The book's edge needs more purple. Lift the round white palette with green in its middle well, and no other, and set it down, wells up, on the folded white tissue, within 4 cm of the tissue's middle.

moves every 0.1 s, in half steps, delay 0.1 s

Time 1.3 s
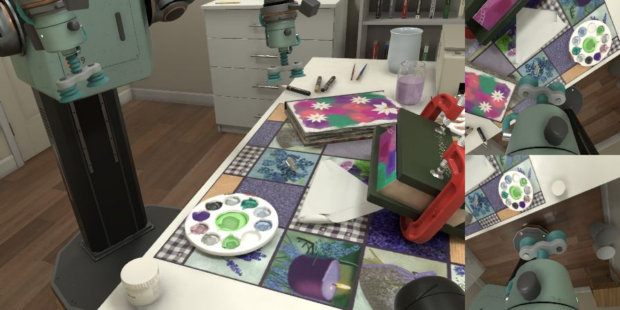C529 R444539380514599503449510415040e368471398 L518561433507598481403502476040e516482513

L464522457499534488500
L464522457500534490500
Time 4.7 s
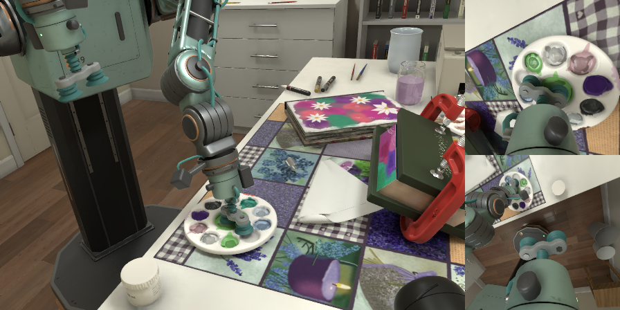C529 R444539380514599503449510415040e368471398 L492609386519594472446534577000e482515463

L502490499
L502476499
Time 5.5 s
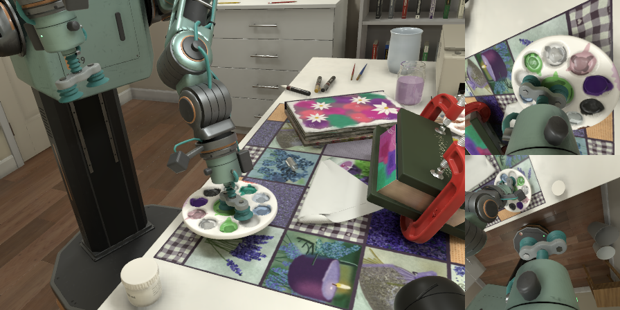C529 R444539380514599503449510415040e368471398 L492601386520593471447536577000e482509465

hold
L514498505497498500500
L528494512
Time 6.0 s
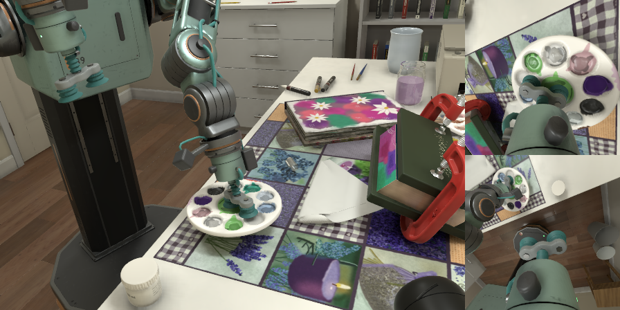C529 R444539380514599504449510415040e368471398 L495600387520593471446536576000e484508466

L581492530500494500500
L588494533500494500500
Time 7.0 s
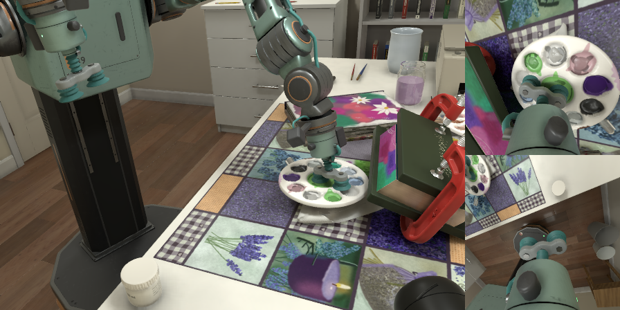C529 R444539380514599503449510415040e368471398 L538603405521595475437532571000e506511479

L506526501
L500520500
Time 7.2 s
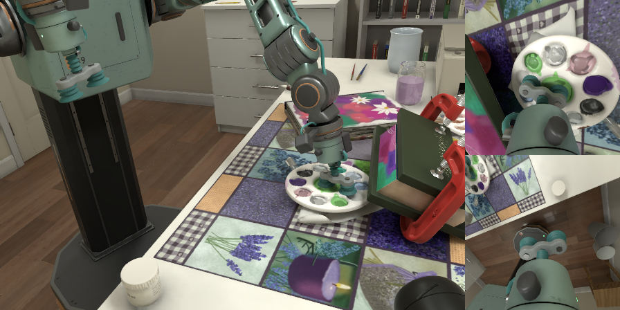C529 R444539380514599503449510415040e368471398 L540607406521595476437532571000e507514479

hold
L500504500
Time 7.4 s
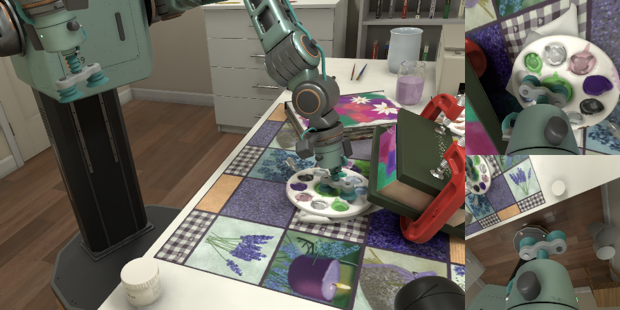C529 R444539380514599503449510415040e368471398 L540609406521595476437532571000e507515478

hold
hold
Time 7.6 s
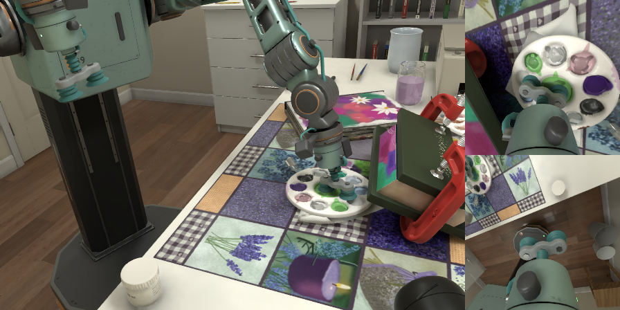C529 R444539380514599503449510415040e368471398 L540609406521595476437532571000e507516478

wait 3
L502504499500500500530
hold
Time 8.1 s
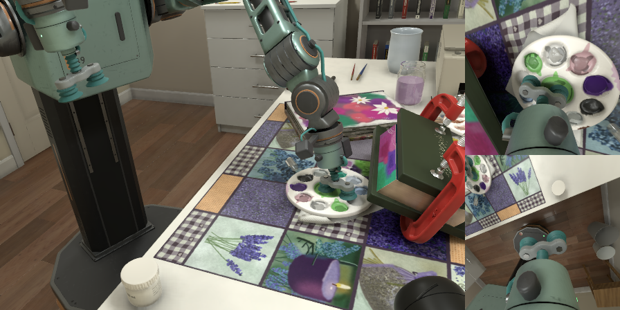C529 R444539380514599503449510415040e368471398 L540609406521595476437532571000e507516478

hold
hold
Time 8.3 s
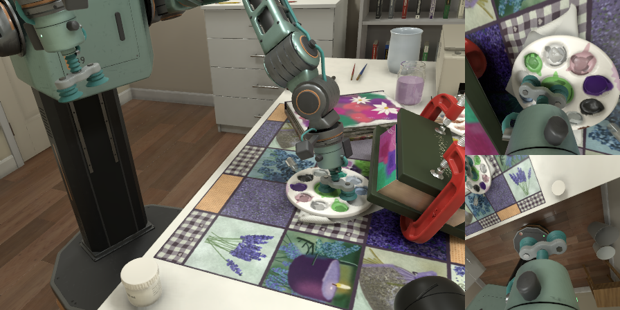C529 R444539380514599503449510415040e368471398 L540609406521595476437532571040e506516478

hold
hold
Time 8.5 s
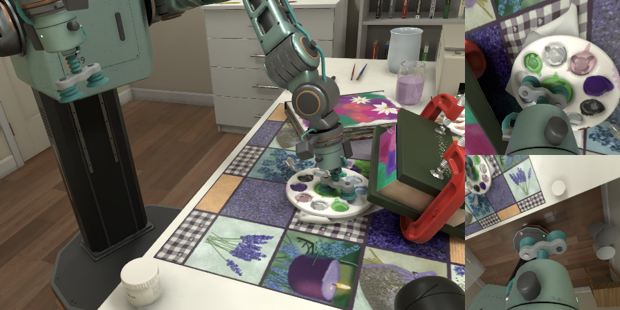C529 R444539380514599503449510415040e368471398 L540609405521595476437532571040e506516478

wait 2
R500500500 L500498503
L496488505
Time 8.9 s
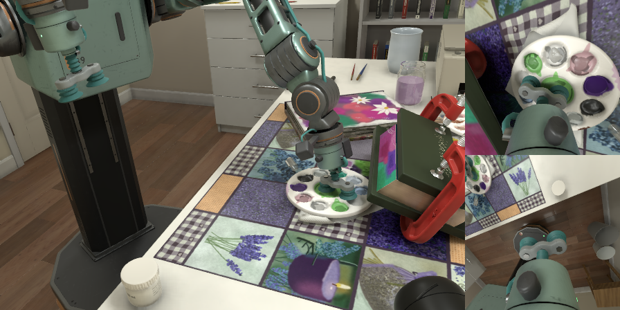C529 R444539380514599503449510415040e368471398 L540609405521595476437532571040e506516478

L490474510
L484460516
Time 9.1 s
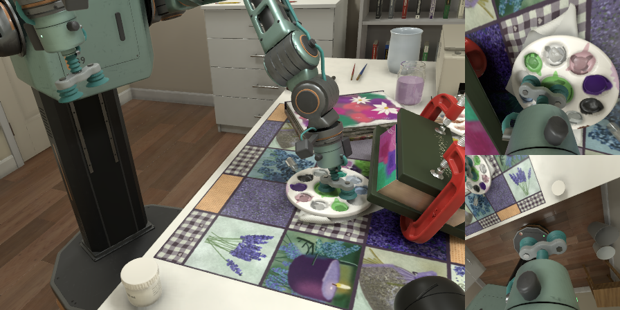C529 R444539380514599503449510415040e368471398 L540608406521595476437532571040e507514479

L477450526
L471444535
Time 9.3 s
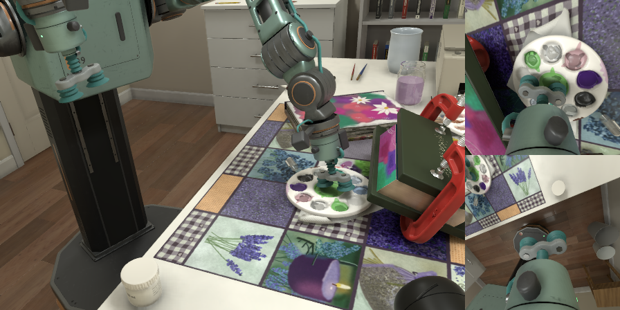C529 R444539380514599504449510415040e368471398 L538604408521595476437532571040e507510481

L468446541
L468454538
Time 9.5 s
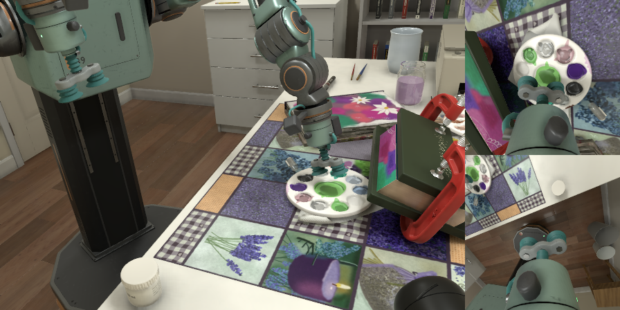C529 R444539380514599504449510415040e368471398 L535598411522594475437533571040e508503485

L471466531
L480478524
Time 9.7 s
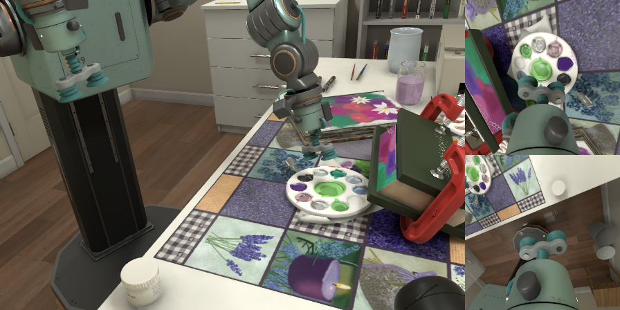C529 R444539380514599504449510415040e368471398 L531592416522594475437533571040e509496489

L488486514
L495494506
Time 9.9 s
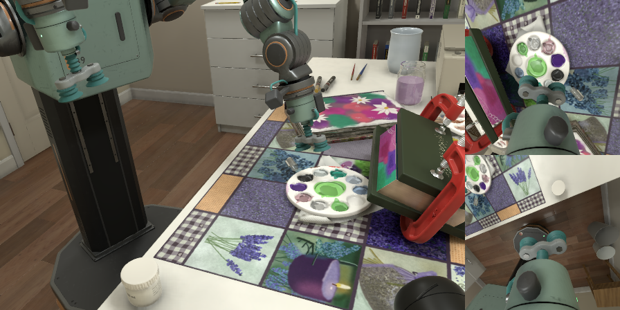C529 R444539380514599504449510415040e368471398 L529590419522594475437533571040e509493491

hold
hold
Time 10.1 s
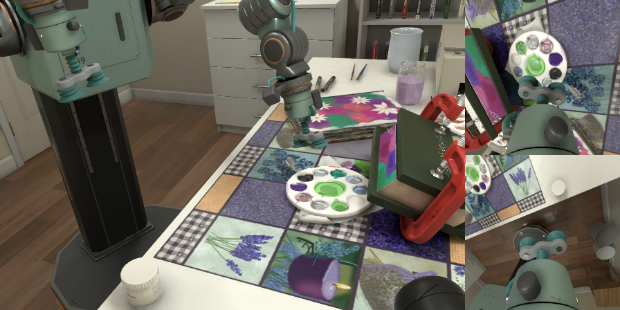C529 R444539380514599503449510415040e368471398 L528589419521595475437533571040e509492492

hold
hold
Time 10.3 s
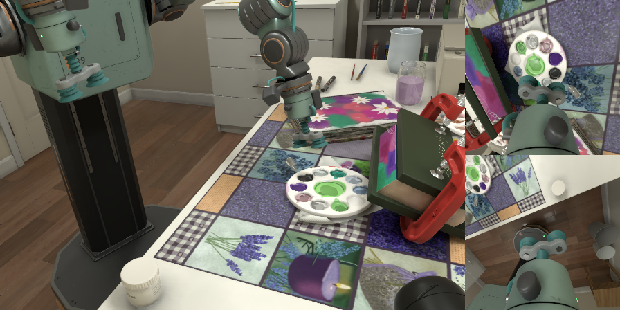C529 R444539380514599503449510415040e368471398 L528589419521595476437532571040e509492492

hold
hold
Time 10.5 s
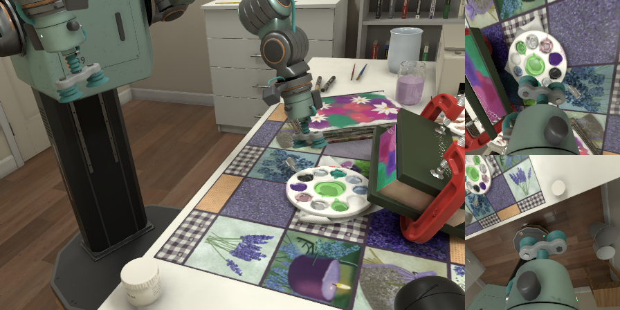C529 R444539380514599503449510415040e368471398 L528589419521595476437532571040e509492492

hold
hold
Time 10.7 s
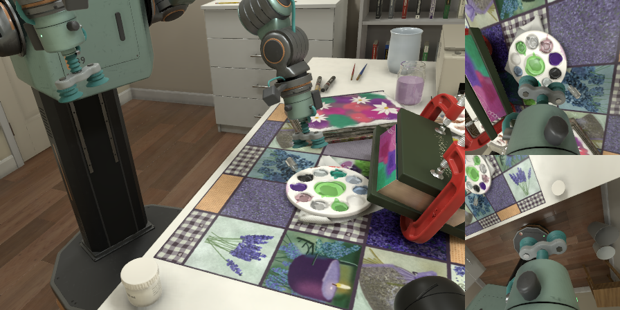C529 R444539380514599503449510415040e368471398 L528589419521595476437532571040e509492492

hold
hold
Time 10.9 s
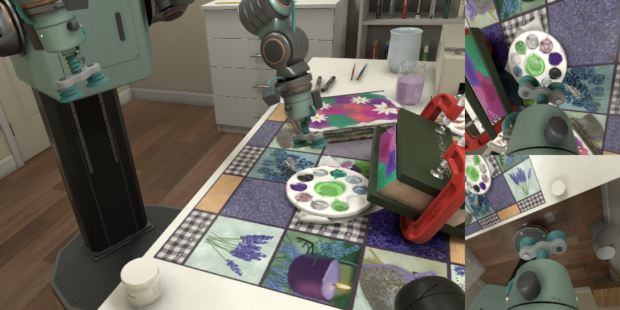C529 R444539380514599503449510415040e368471398 L528589419521595476437532571040e509492492

done
